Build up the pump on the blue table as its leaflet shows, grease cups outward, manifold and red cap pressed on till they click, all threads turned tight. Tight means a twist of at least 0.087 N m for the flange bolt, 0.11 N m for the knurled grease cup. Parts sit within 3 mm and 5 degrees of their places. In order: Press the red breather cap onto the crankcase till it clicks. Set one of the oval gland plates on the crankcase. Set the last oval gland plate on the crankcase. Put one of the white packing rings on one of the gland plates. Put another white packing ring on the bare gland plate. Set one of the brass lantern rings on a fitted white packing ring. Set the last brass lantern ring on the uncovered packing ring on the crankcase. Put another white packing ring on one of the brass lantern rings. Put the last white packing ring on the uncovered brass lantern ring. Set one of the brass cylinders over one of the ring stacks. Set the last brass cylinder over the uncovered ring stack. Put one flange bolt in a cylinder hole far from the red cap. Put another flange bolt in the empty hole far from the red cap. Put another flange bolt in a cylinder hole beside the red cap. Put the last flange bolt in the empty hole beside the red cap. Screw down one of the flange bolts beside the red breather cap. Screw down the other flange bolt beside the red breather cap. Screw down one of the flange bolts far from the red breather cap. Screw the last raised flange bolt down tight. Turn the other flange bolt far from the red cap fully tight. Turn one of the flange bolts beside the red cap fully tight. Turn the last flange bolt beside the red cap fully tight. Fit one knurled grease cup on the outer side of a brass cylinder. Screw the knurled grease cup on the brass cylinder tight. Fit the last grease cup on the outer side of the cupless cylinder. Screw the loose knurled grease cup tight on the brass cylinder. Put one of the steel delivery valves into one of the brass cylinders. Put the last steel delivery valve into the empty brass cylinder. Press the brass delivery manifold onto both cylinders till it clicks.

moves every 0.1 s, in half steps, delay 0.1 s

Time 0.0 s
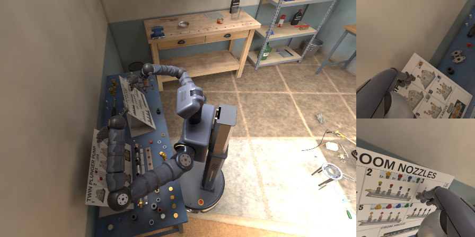C551 R419710495500600500404500527096t515488623i521606624m504606625r487607622l472604602e498701532 L402696378500600500596500473096t515512623i521394624m504394625r487393622l472396602e434681298

hold
R500498500 L500496500
R500490500e500490500 L500490500e500490500
R500480500e500480500 L500480500e500480500
R502470500e500470500 L502470500e500470498
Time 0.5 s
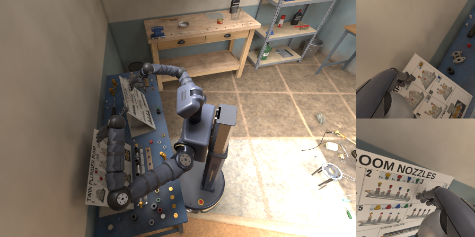C551 R419708495500600500404500527096t515488623i521606624m504606625r487607622l472604602e497699532 L401694378500600500596500473096t515512623i521394624m504394625r487393622l472396602e434678298

R502462500e500462500 L502462500e500462500
R500454500e500456500 L500454500e500456500
R500446500e498452498 L500448500e500452502
R500446500e498452498 L500448500e500454502
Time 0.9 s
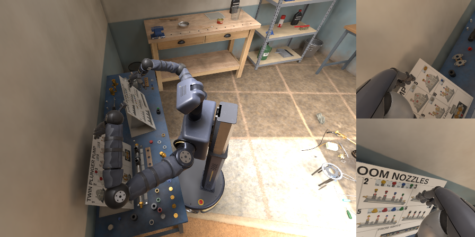C551 R419699495500600500404500527096t515488623i521606624m504606625r487607622l472604602e497690532 L402684378500600500596500473096t515512623i521394624m504394625r487393622l472396602e434669298

R500456500e500458500 L500458500e500460500
R500462500e500462500 L500460500e500462500
R500464500e500464500 L500462500e500462500
R500464500e500464500 L500462500e500462500
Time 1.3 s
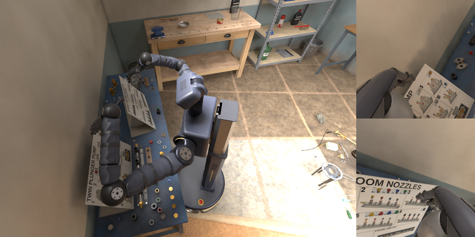C551 R419690495500600500404500527096t515488623i521606624m504606625r487607622l472604602e497682532 L402675378500600500596500473096t515512623i521394624m504394625r487393622l472396602e434661298

R500464500e500462500 L502464500e500462498
R500456500e500456500 L500456500e500458500
R500458500e500458500 L500460500e500460500
R502462500e500462500 L500462500e500462500
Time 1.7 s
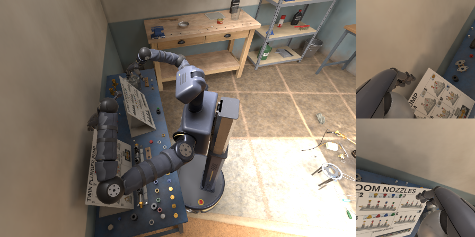C551 R419681495500600500404500527096t515488623i521606624m504606625r487607622l472604602e497673532 L402667378500600500596500473096t515512623i521394624m504394625r487393622l472396602e434652298

R502464500e500464500 L500464500e500462498
R500456500e500456500 L500456500e500456500
R500456500e500454500 L502456500e500456500
R500456498e500456500 L502456500e500458500
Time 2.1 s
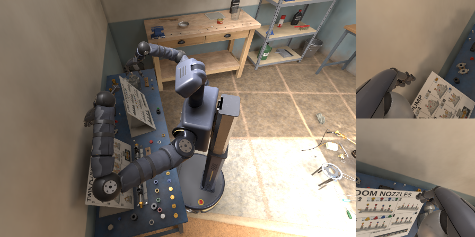C551 R419672495500600500404500527096t515488623i521606624m504606625r487607622l472604602e497664532 L402658379500600500596500473096t515512623i521394624m504394625r487393622l472396602e434643298

R500458500e500460500 L500458498e500460500
R500458500e500460500 L500458500e500458500
R500458500e500458500 L500458500e500456500
R500456500e500456500 L500456500e500456500
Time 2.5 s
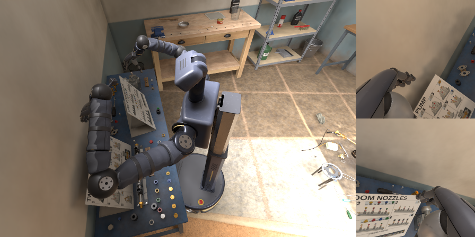C551 R419663495500600500404500527096t515488623i521606624m504606625r487607622l472604602e497655532 L402649378500600500596500473096t515512623i521394624m504394625r487393622l472396602e434634298

R500458500e500456500 L500458500e500458500
R502458500e500458500 L500458500e500458500
R502458500e500458500 L500458500e500458500
R500462500e502460500 L500460500e500460498
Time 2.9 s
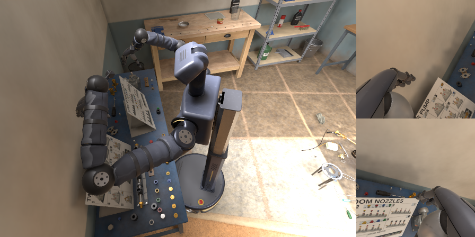C551 R419654495500600500404500527096t515488623i521606624m504606625r487607622l472604602e497646532 L402640378500600500596500473096t515512623i521394624m504394625r487393622l472396602e434625298

R500468500e504462501 L500470500e501462496
R500478500e504472501 L500480500e501474496
Le500490498
hold
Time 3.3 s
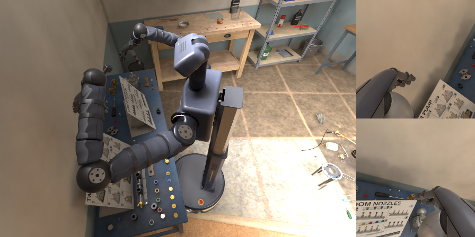C551 R419649495500600500404500527096t515488623i521606624m504606625r487607622l472604602e498640532 L402635378500600500596500473096t515512623i521394624m504394625r487393622l472396602e434620298

L500498500
hold
hold
L503510485
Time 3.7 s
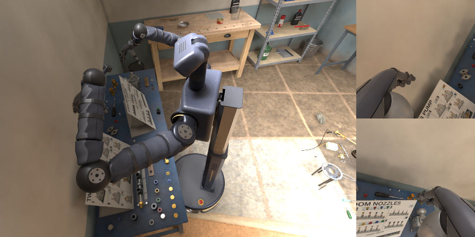C551 R419650495500600500404500527096t515488623i521606624m504606625r487607622l472604602e498640532 L402635378500600500596500473096t515512623i521394624m504394625r487393622l472396602e434620298

L504524469
L506544448
L508556431
L511568416
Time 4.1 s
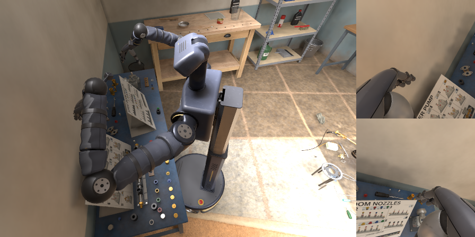C551 R419650495500600500404500527096t515488623i521606624m504606625r487607622l472604602e498640532 L403644369500600500596500473096t515512623i521394624m504394625r487393622l472396602e440627288

L512572412
L513572414
L512566420
L510558431
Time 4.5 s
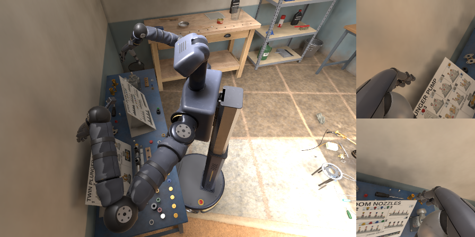C551 R419649494500600500404500527096t515488623i521606624m504606625r487607622l472604602e498640532 L405659350500600500596500473096t515512623i521394624m504394625r487393622l472396602e458639273

L508550439
L506542452
L504534460
L504524471
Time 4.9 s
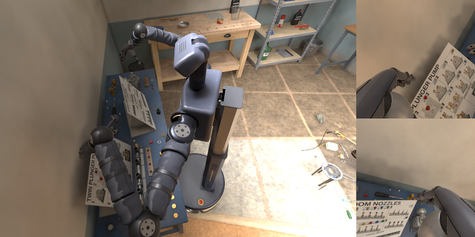C551 R419649495500600500404500527096t515488623i521606624m504606625r487607622l472604602e498640532 L406668339500600500596500473096t515512623i521394624m504394625r487393622l472396602e472644267

L504516479
L502508489
hold
hold
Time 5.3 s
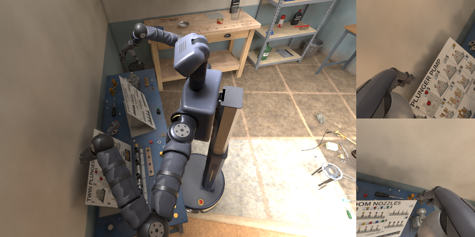C551 R419649495500600500404500527096t515488623i521606624m504606625r487607622l472604602e498640532 L407671336500600500596500473096t515512623i521394624m504394625r487393622l472396602e475645266

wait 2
R501500496498500500500
R502504489494498499500
R502508481489498498500
R503512475483496497500
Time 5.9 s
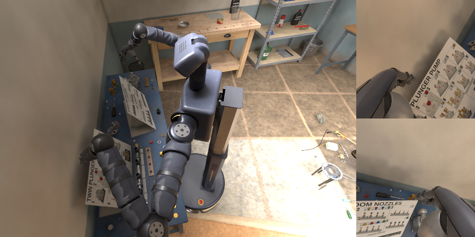C551 R419650493501600497404501526096t515488623i521606624m504606625r487607622l472604602e498641532 L407671336500600500596500473096t515512623i521394624m504394625r487393622l472396602e475645266

R503514467479496496500e507502503
R506516460473496495500e509498502
R510514451468496492500e507504503
R515514442462496492500e507510503
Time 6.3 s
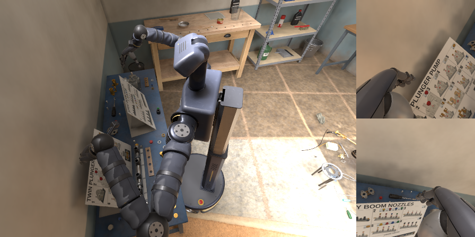C551 R420653485504598480403509523096t515488623i521606624m504606625r487607622l472604602e499642533 L407671336500600500596500473096t515512623i521394624m504394625r487393622l472396602e475645266

R516512438457498488500e507510503
R519508433452498485500e509508502
R522502430447500482500e511510504
R526492427443504479500e513510503
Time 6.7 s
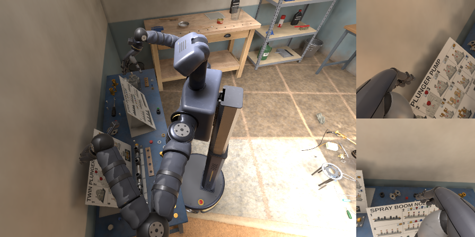C551 R424655469513586450404524516096t515488623i521606624m504606625r487607622l472604602e501644533 L407671336500600500596500473096t515512623i521394624m504394625r487393622l472396602e475645266

R528482427438506476500e513508505
R528474429435508471500e515510505 Le500500500
R525464436430512466500e515510505
R521452443426514460500e515510505
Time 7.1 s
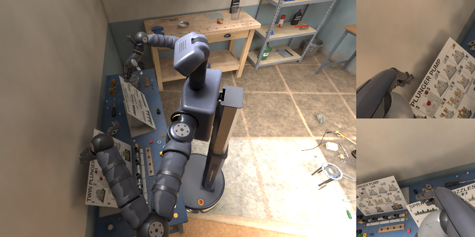C551 R430649453523551417412547504096t515488623i521606624m504606625r487607622l472604602e504646534 L407671336500600500596500473096t515512623i521394624m504394625r487393622l472396602e475645266

R515444454425516454500e517512505
R506438468424518448500e520512506
R494434483423522442500e515512503
R483436497422524437500e519510504
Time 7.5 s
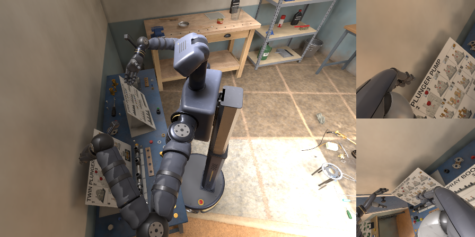C551 R432635443518492402432571481096t515488623i521606624m504606625r487607622l472604602e507648535 L407671336500600500596500473096t515512623i521394624m504394625r487393622l472396602e475645266

R470440514420524431500e517510503
R457452529421524426500e519510504
R448466543421526422500e515512501
R438474554421528422500e517510503
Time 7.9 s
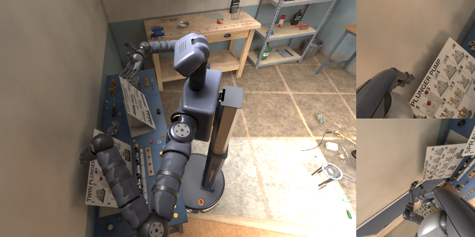C551 R424621448482438423465577446096t515488623i521606624m504606625r487607622l472604602e511650536 L407671336500600500596500473096t515512623i521394624m504394625r487393622l472396602e475645266

R429476560421528426500e506508501
R423480561424530428500e496506499
R424496559426530427500e487504499 Le498504500
R431516553430528427500
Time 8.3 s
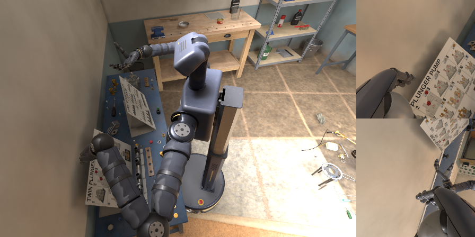C551 R406616462432432473486548414096t515488623i521606624m504606625r487607622l472604602e510651535 L407671336500600500596500473096t515512623i521394624m504394625r487393622l472396602e475644266

R442536547433526424500
R457552538437522421500e485502497
R472568524441520420500e485502497
R490580510447516421500e485500495
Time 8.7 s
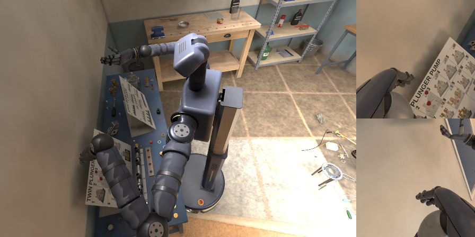C551 R394627473403477512485510402096t515488623i521606624m504606625r487607622l472604602e507651535 L407671336500600500596500473096t515512623i521394624m504394625r487393622l472396602e475645266

R506584499451514422500e487498495 Le500498500
R521588485457512421500e485498497
R538582476462508424500e482498493
R551574471469506427500e487500497
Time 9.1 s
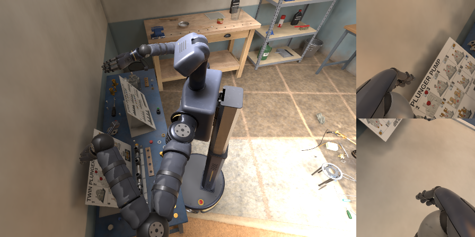C551 R396647472410538519474487404096t515488623i521606624m504606625r487607622l472604602e504651534 L407671336500600500596500473096t515512623i521394624m504394625r487393622l472396602e475645266

R561570467473504428500e487502499
R568558465478502431500e485500497
R573548467483498436500
R576538470486496442500
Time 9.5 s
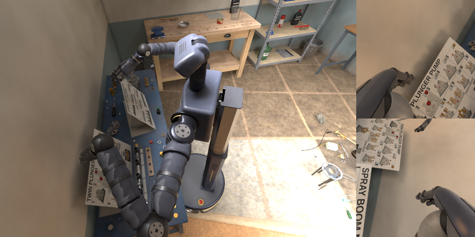C551 R411663465441580510465485408096t515488623i521606624m504606625r487607622l472604602e502651533 L407670336500600500596500473096t515512623i521394624m504394625r487393622l472396602e475645266

R574530474489496447500
R571520477492496453500
R566514482495496458500
R558510486497496464500e489506494
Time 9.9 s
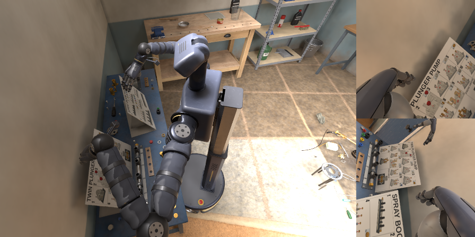C551 R428670459475597502463492408096t515488623i521606624m504606625r487607622l472604602e500650533 L407671336500600500596500473096t515512623i521394624m504394625r487393622l472396602e475645266

R549506490498494470500e489504494
R541504492499494474500e494502499
R532500495500496480500e493498497
R522498498500498488500
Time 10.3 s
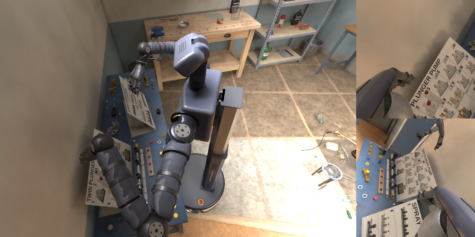C551 R439671457496600500465498406096t515488623i521606624m504606625r487607622l472604602e499651532 L407671336500600500596500473096t515512623i521394624m504394625r487393622l472396602e475645266

R512500498501500494500
hold
hold
hold
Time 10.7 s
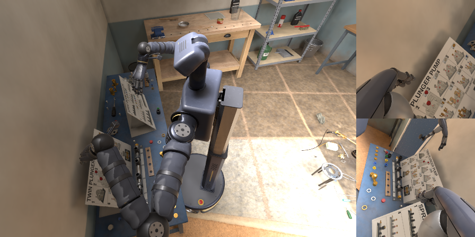C551 R441671457500600500466500406096t515488623i521606624m504606625r487607622l472604602e499651532 L407671336500600500596500473096t515512623i521394624m504394625r487393622l472396602e475645266

Rm500498500
Ri498500500m500481499r500489501l500498501
Ri496500500m500456485r500458494l502476507
Ri495500500m502445462r502437467l506446496
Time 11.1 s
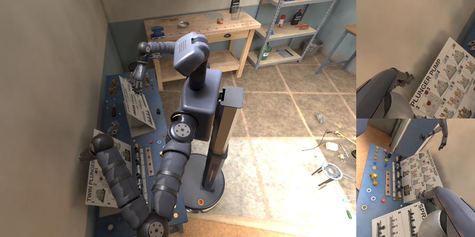C551 R441671457500600500466500406096t515488623i520606624m504594625r487600622l472602603e499651532 L407671336500600500596500473096t515512623i521394624m504394625r487393622l472396602e475645266

Rm502458456r503449447l507439468
Ri498500500m502482469r502476456l504462454
Rl502489463
Rm500499494r500500496l500500484
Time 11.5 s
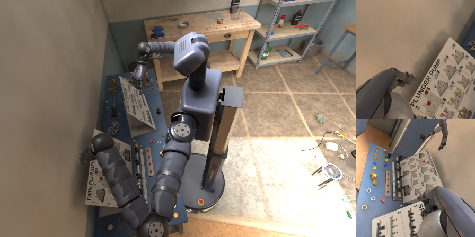C551 R441671457500600500466500406071t515488623i516605624m506544580r490539572l478538569e499651532 L407671336500600500596500473096t515512623i521394624m504394625r487393622l472396602e475645266

Rt500501500i500499500m500500495r500501495l501500495
R500508492t500509501i500491501r500501496
R500520480500502500500t500513501i500489501
R501544463500504498500t500515501i500485501
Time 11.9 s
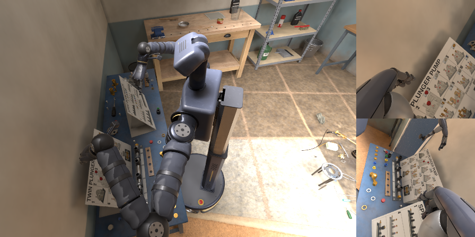C551 R441672456500600500466500406063t515493624i516599625m506544574r490540567l479539560e498651532 L407671336500600500596500473096t515512623i521394624m504394625r487393622l472396602e475645266

R501570447500508500500t500513500i500486500
R502590432498510500500t500513500i500487500
R501600426498510500500t500514500i500488500
R501604424500510500500t500513500i500488500
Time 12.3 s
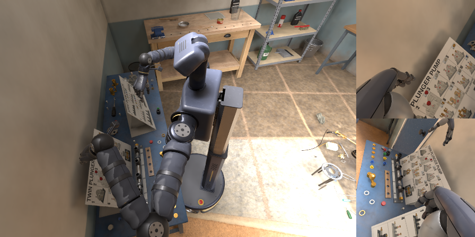C551 R441688444501600500460500408038t515510624i516582625m506544574r490540566l479539560e492659528 L407671336500600500596500473096t515512623i521394624m504394625r487393622l472396602e475645266

R502604422500510502500t500510500i500495500
R503606424498510502500t500502500i500495500e461560461
R501608426498510500500t500501500
R501610434500510500500t500502499i500496499l500500499
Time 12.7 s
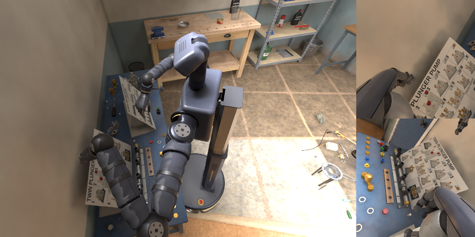C551 R441710427501600500454500411023t515520624i516573625m506544574r490540566l479539560e484672520 L407671336500600500596500473096t515512623i521394624m504394625r487393622l472396602e475645266

R501610445500508502500t501517496i501483496m500500498r500500497l500500498
R502606459t500505499i500495499m501500500r500500499l500500499
R501598477500504502500t501513497i501487497m500500498r500500498l500501498
R500584492t499492502i499509502m500500501r500500501l500500501
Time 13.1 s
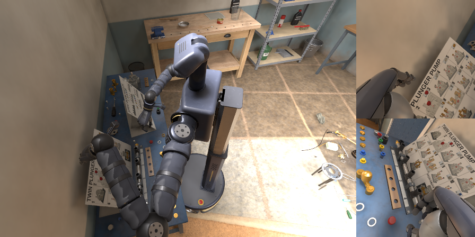C551 R442733417501600500450500413008t516530622i516563623m507543573r490540565l479539559e483686512 L407671336500600500596500473096t515512623i521394624m504394625r487393622l472396602e475645266

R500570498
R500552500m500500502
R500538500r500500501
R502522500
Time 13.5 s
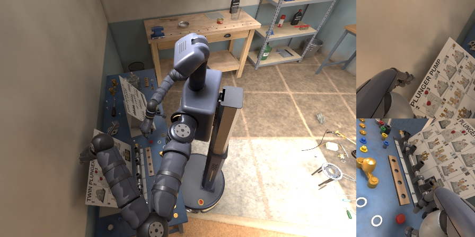C551 R441746416500600500449500414019t515523624i515570625m506543574r490540566l478539559e486692510 L407671336500600500596500473096t515512623i521394624m504394625r487393622l472396602e475645266

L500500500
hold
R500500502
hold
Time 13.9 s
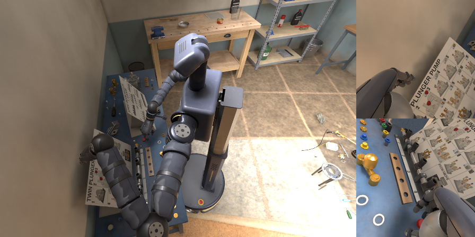C551 R442748416500600500449500414020t515522624i515571625m506543574r490540566l478539560e486692510 L407671336500600500596500473096t515512623i521394624m504394625r487393622l472396602e475645266

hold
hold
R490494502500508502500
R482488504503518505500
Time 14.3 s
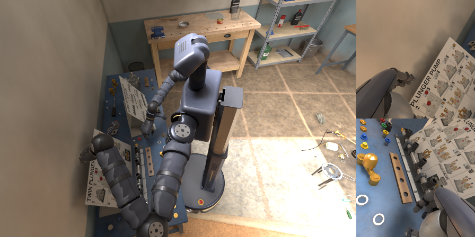C551 R441748416500600500448500414020t515522624i515571625m506543574r490540566l478539560e486692510 L407671336500600500596500473096t515512623i521394624m504394625r487393622l472396602e475645266

R471488506508532511500
R461492508511544514500
R459494508513546514500
R460494506513544514500
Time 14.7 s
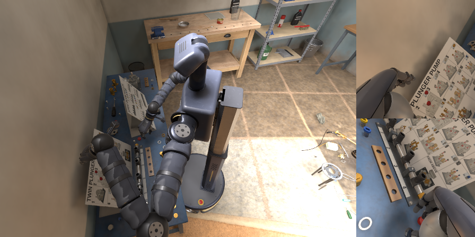C551 R434746418493600507428500430020t515522624i515571625m506543574r490540566l478539560e487698505 L407671336500600500596500473096t515512623i521394624m504394625r487393622l472396602e475645266

R465498507513538512500e486520464
R473506506510528508500
R482512504507516505500
R494518501504508501500
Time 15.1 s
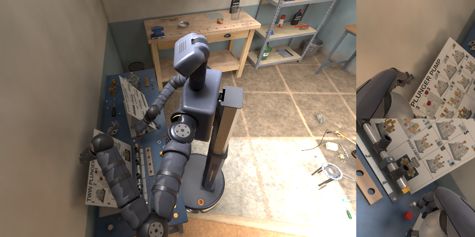C551 R428747420490598516414499449020t515522624i515571625m506543574r490540566l478539560e485702498 L407671336500600500596500473096t515512623i521394624m504394625r487393622l472396602e475645266

R500514500
hold
hold
hold
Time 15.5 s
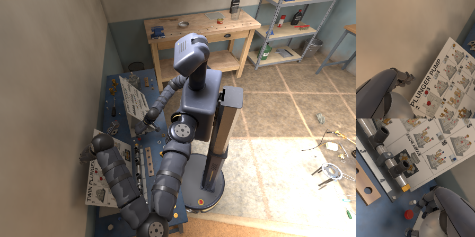C551 R427749420490598518413500451020t515522624i515571625m506543574r490540566l478539560e485703498 L407671336500600500596500473096t515512623i521394624m504394625r487393622l472396602e475645266

R496494501502490502500
R492488502505480505500
R488490502510468508500
R484494503513458512500
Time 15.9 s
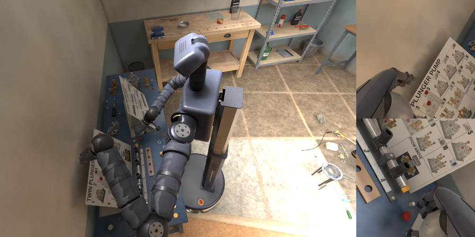C551 R425747420484597520420499440020t515522624i515571625m506543574r490540566l478539560e483700500 L407671336500600500596500473096t515512623i521394624m504394625r487393622l472396602e475645266

R483496506513454512500
R485496505513458512500
R486500503509464512500
R491508504506472509500
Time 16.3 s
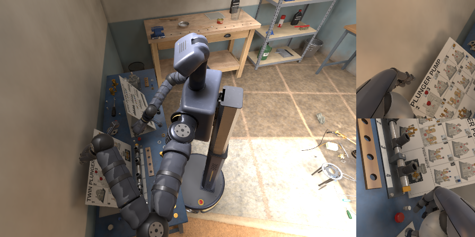C551 R422747421469593522442500418020t515522624i515571625m506543574r490540566l478539560e481693504 L407671336500600500596500473096t515512623i521394624m504394625r487393622l472396602e475645266

R495514503503484505500
R498518500500492502500
R500514500
R500506500500500500500
